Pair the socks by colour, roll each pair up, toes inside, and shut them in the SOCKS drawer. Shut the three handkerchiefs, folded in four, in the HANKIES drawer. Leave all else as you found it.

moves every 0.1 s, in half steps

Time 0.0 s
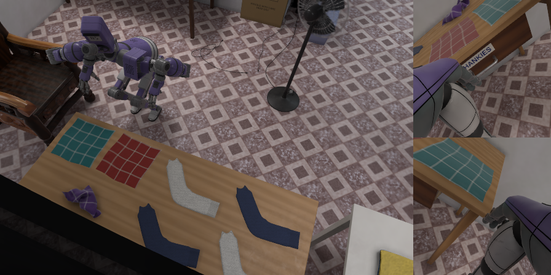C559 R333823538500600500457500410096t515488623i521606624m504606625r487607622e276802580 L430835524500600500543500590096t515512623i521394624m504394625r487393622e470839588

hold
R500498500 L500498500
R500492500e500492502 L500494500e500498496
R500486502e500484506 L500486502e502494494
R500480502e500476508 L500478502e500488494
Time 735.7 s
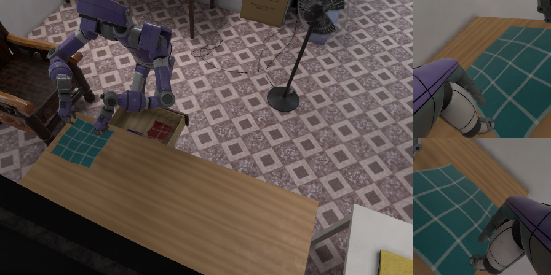C559 R316830478500600497484497401012t515528624i515566626m506544574r490541566e286795570 L364830459498600497560503580013t515473625i515433625m507456575r490459566e450805497

R491534493504526500500 L491534495505472496500
R496534495504522500500 L495534498504474498500
R499534498503520501500 L497534499502480499500
R500528500500516500500 L500528500499484498500
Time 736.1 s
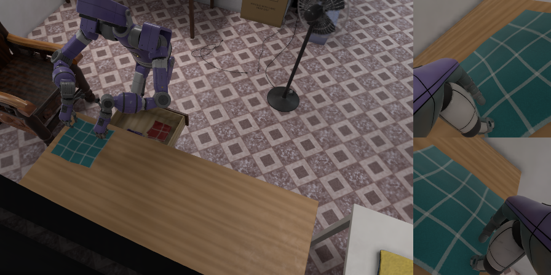C559 R314838477500600500467500406013t515527624i515567626m506544574r490541566e290799567 L362838458500600500544500590013t515473625i515433625m507456575r490459566e444809500

R502520499500510500500 L501522502500490500500
R500512500 L500512500500494500500
hold
L500500500
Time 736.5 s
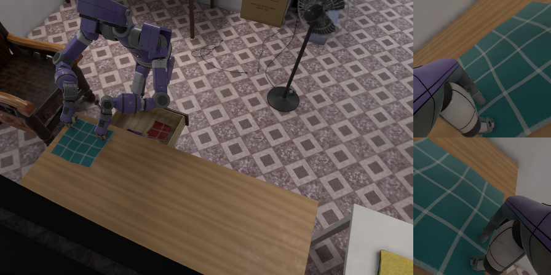C559 R315841477500600500463500407013t515527624i515567626m506544574r490541566e291801567 L362841458500600500539500592013t515473625i515433625m507456575r490459566e443810501

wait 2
L500502500
R500502500
R500502500500502500500 L500504500
R500504500
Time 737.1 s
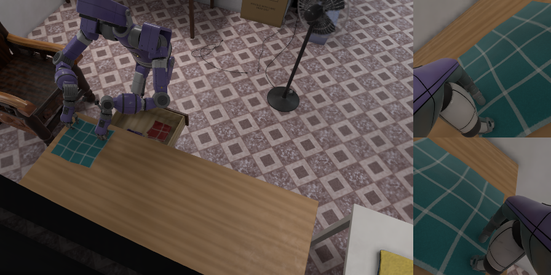C559 R315841477500600500462500407013t515527624i515567626m506544574r490541566e291801567 L362841458500600500539500592013t515473625i515433625m507456575r490459566e443811501

L500504500
Li500501500
R500504500
Ri499499499
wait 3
L501504502
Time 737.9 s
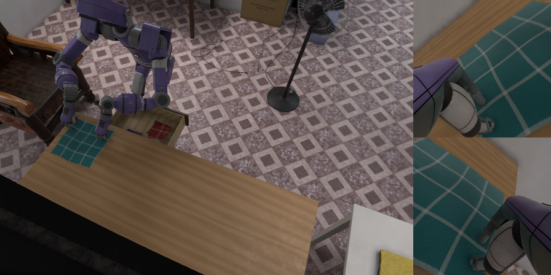C559 R315842477500600500462500408012t515528624i515566625m506544574r490541566e291801567 L362841458500600500539500592012t515473625i515434625m507456575r490459566e443811501

R502502506 L504504505
R506502508 L506504508
R510502513i500501500 L510504513
R512504519 L513504516
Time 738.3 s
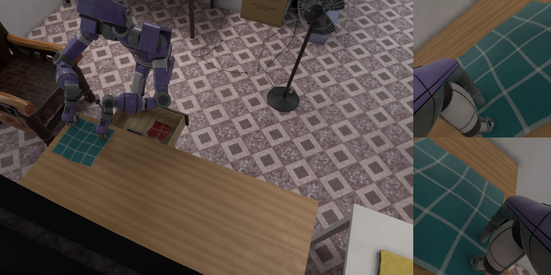C559 R316842479500600500462500408012t515528624i515566625m506544575r490541566e291802568 L364841460500600500539500592012t515472624i515433625m507456575r490459566e444811502

R516504522t500499501 L515504520t500501500
R516502523t500499500 L516504522
R517504525t500504499i501495499m500500499r500500499 L517504521
R516504523t500498500i500499500m500499500r500499500 L517504521
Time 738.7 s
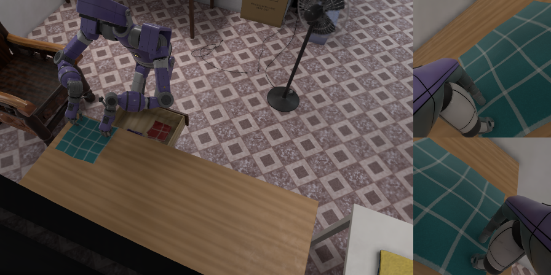C559 R320842484500600500462500408009t515531623i515565625m507544574r490541566e290803571 L367841465500600500539500592012t515472624i515433625m507456575r490459566e448812503

R516502523 L516504523t499502500i500501500
R516502523t500495501 L516504523
R516504523i500501501 L515504520
R515504520t500497501 L514504518t500501500
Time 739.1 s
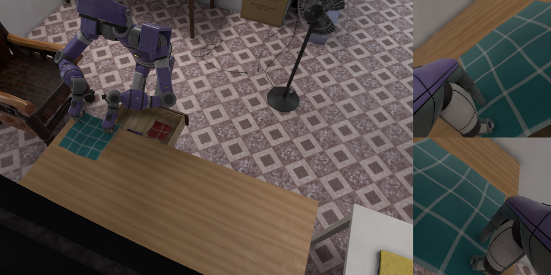C559 R323841489500600500462500408013t515527624i515568626m507543575r490540566e290804574 L370841469500600500539501592013t514473624i515434625m507456575r490459566e452813505

R511504517 L511504515
R507504512t500501500 L508504510
R505504507i500497500 Lt501500500
Ri500497499m500501500 L503504503
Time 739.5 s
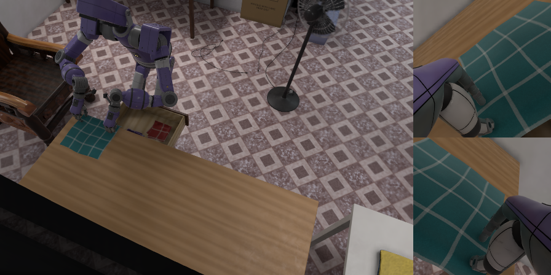C559 R324841491500600500462500408014t515527625i515568626m507543575r490540566e290804575 L372841471500600500539500592013t515474624i515434625m507456575r490459566e453814506

Lt500499500
Ri500497499
Li501502500
R500504500
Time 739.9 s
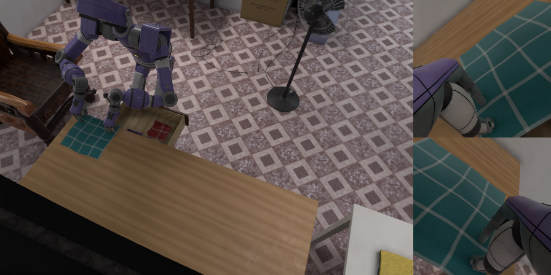C559 R325842491500600500462500408012t515528624i515566625m507544574r490540566e290804575 L372841471500600500539500592012t515473624i516434626m507456575r490459566e454814506

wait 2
Li499501499
hold
Li499500500
R500498500 L500498500i500499500
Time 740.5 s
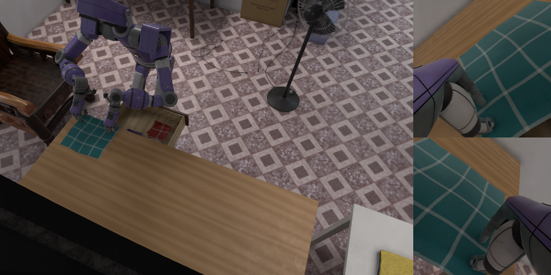C559 R325841491500600500462500408012t515528624i515566625m507544574r490540566e290804575 L372841471500600500539500592011t515472624i515435625m507456575r490459566e454814506

R500488500 L500488500
R500480500 L500480500i500499500
R500480500i500501500 L500480500
R499486498 L499486498
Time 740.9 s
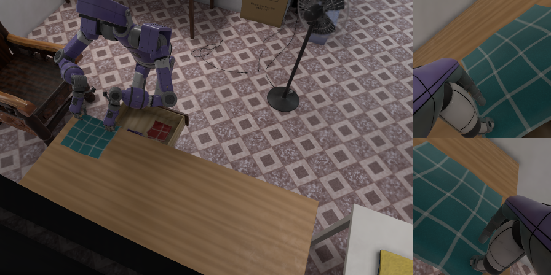C559 R325838491500600500462500408012t515527624i515566625m507544575r490540566e290803574 L372838471500600500539500592012t515472624i515434625m507456575r490459566e453813505

hold
R500498500 L500498500
hold
L500500500
hold
Rt500499500i500501500 Lt500502500i500498500
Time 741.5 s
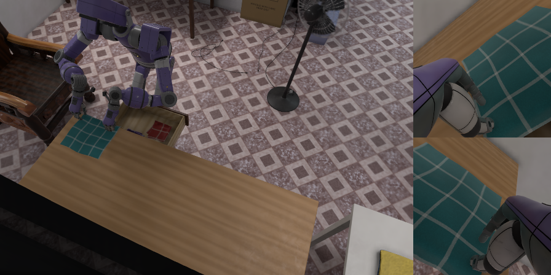C559 R324837491500600500462500408013t515527624i515566625m507544575r490540566e290803574 L372837471500600500539500592012t515472624i515434625m507456575r490459566e453813505

R500498500496500502500t500493500i500507500 L500498500496500502500t500508500i500492500
R501492502491500504500t500488500i500512500 L501492502491500504500t500513500i500487500
R500488504485500506500t500486500i500514500 L503488503485500506500t500514500i500486500
R499486507480500509500 L506486504480502509500
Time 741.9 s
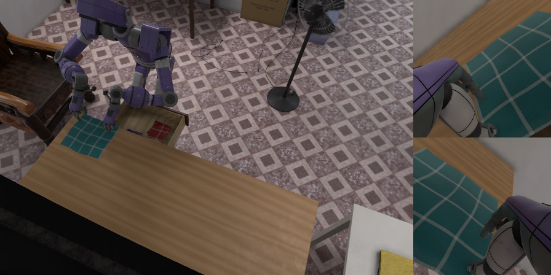C559 R324836491497600494462493408029t515517625i515578625m507544575r490540566e289803576 L372836471497600494539507592030t515484624i515422625m507456575r490459566e455813506

R499488509476500510500 L507486506476502510500
R500488511472500512500 L508488508472500512500
R501492513470500512500 L506492510470500512500
R502496514470500512500 L508496510472500512500e533506523
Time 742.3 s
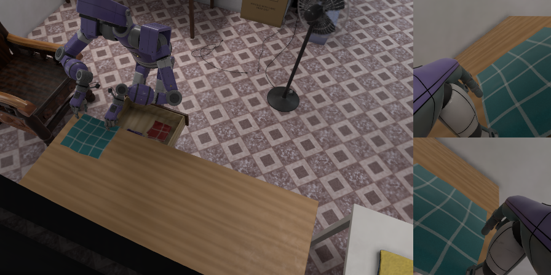C559 R324833492489596474464471411036t515512624i515582625m507544575r490540566e288805584 L373833472489596474538529588037t515489624i515418625m507456575r490459566e461815510

R503500518470500512500 L510500513471500514500e535506527
R504504520470500512500 L512504519471500514500
R506508526470500512500e504510546 L515508526470500512500
R509512531470500512500 L519512531470500512500
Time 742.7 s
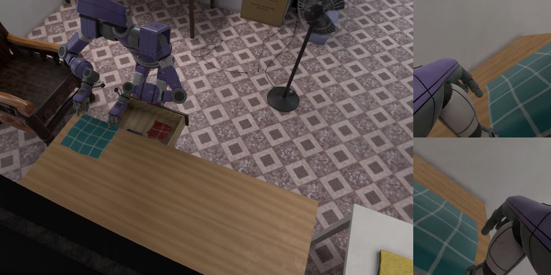C559 R325833496480586453467449420036t515512624i515582625m507544575r490540566e289808593 L376833475480586453534551579037t515489624i515418625m507456575r490459566e469817517

R510514535470500512500 L521516535470500512500
R512516534470500512500 L519518535470500512500
R515522535478500509500 L520522537478500509500
R515528537485500506500 L519528540485500506500
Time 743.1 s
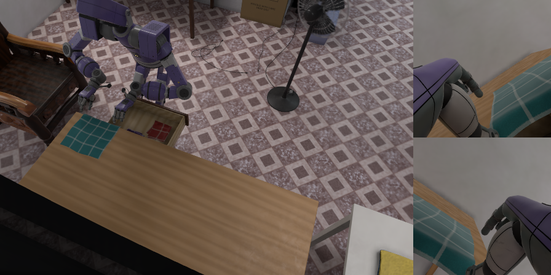C559 R327836503474573437472432432036t515512624i515582625m507544575r490540566e292811604 L380836482473573438529568567037t515489624i515418625m507456575r490459566e476819528

R516536532 L516538532e515504526
R512544523 L512544523e507502517
R503544507500500500500 L505544507e499504509
R496534491 L495534489e492506501
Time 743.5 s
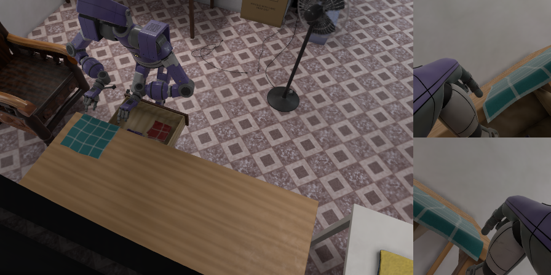C559 R329845508473571434474429435036t515512624i515582625m507544575r490540566e295813608 L382845487472571435528571565037t515489624i515418625m507456575r490459566e479820532

R490520480 L490520480500500500500e487504495
R488506477 L488506477e487502490
R493500483 L493500483
hold
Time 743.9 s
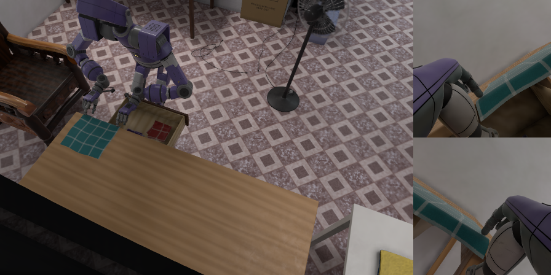C559 R327847504473571435474429434036t515512624i515582625m507544575r490540566e296814605 L380847483472571435528571565037t515489624i515418625m507456575r490459566e476821531

hold
hold
R496500495 L498500494
R493500488 L495500487
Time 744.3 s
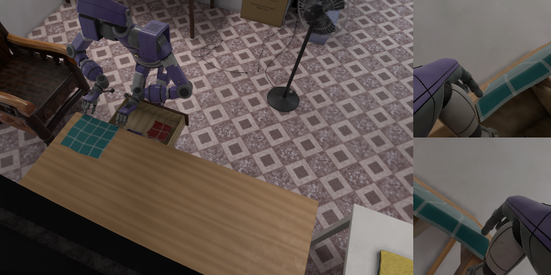C559 R327847503473571435474429434036t515512624i515582625m507544575r490540566e296814605 L380847482472571435528571565037t515489624i515418625m507456575r490459566e476821531

R491500480 L492498482
R490500476 L489498479
R487498475e494498481 L488500477
R487498475e494498481 L490500476
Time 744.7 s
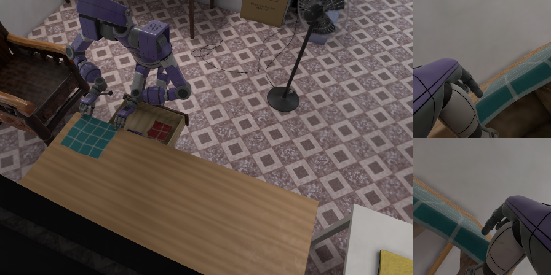C559 R324847498473571435474429434036t515512624i515582625m507544575r490540566e295814602 L378847477472571435528571565037t515489624i515418625m507456575r490459566e474821529

R491500478499500498500e498500486 L491500480
R494500485 L494500485
R497498493
hold
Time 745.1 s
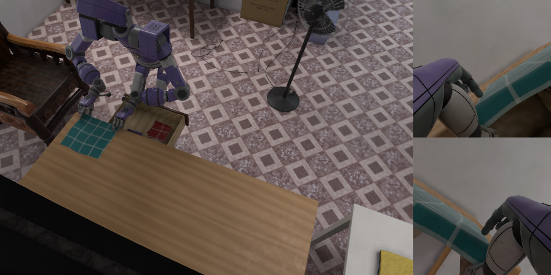C559 R323847495474571434473429435036t515512624i515582625m507544575r490540566e295814600 L377847475472571435528571565037t515489624i515418625m507456575r490459566e472821527

hold
R500500500 L500500500
Rt500504500i500497500 Lt500496500i500503500
R502498504498500501500t500510500i500492500 L502496504498498501500t500490500i500509500
R503496507494500502500t500513500i500488500 L503494507494498502500t500487500i500512500
R503494507494500502500t500501500i500499500 L503494507494500502500t500499500i500501500
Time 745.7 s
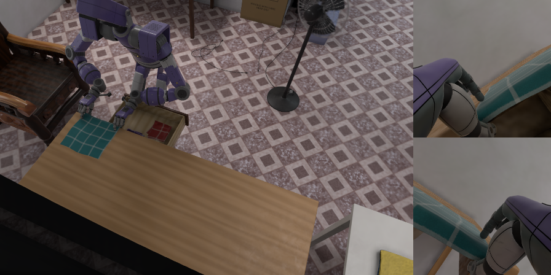C559 R324846496473569433474427436023t515520625i515573625m507544575r490540566e295814600 L377846476472569433527573563022t515479624i515427625m507456575r490459566e473822528

R505494507494500502500t501506499i501495499m500500498r500501499 L503494507494500502500t500495499i500504499m500500498r500500499
R505494507494500502500t501508499i501493499m500500497r500500497 L503494507494500502500t500498500i500504500m500500499r500501500
R505494507496500502500t501509499i501491499m500500497r500500497 L503494507494500502500i500503500
R503494507495500504500t500507499i500494499m500500497r500500497 L505492507494500502500t500497501i500502501m500500501
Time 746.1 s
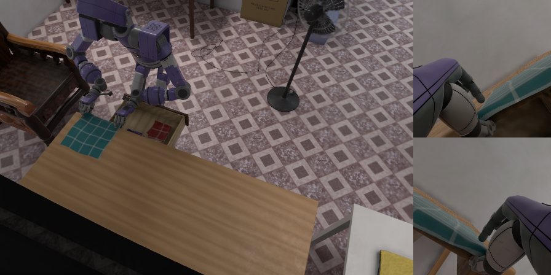C559 R325844497472566430475425439013t516527624i516566624m507544571r490540563e295814602 L378844477470565430526576560019t515477624i515430625m507456574r490460566e473822529

R503494507495500504500i500496500m500500497r500500497 L505494507496500502500t500498500i500501500
Rt500504499i500497500m500500497r500501498 L502498506498500501500t501492499i501507499m500500498r500499498
R501500502t500505499i500496499m500500497r500501498 L501498502t500498500i500501500m499500500r500499500
Rt499495501i499505501m500500502r500500505 Lt500495499i500504499m500500499r500500499
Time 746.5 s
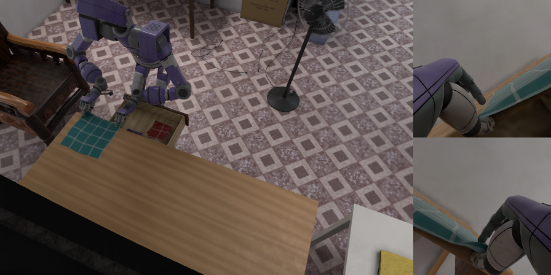C559 R325844498471564429476423440005t516533623i516562624m507544568r490541561e296814602 L378844478470564430525577559012t515472624i516433625m506456573r490460565e474822530

Lt499503500i499498500m500500501r500500501
Lt500503500m500500501
Rm499500502
Rm499500502 Li500499501
Rm500500502
R501498502m500500502
